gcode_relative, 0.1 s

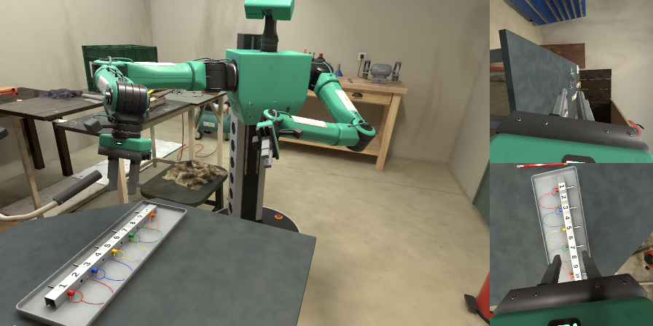R 626 -605 144, 23 -16 -96, -58 -81 0, 42. L 620 -234 179, 89 -41 -21, 7 -33 94, 22. Camera 1322 -560 501, -86 32 -40, 33 94 5

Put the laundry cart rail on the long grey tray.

T1 G91 G1 X-0.2 Y0.1 Z0.4
T2 G91 G1 X0.1 Y-0.3 Z-0.3
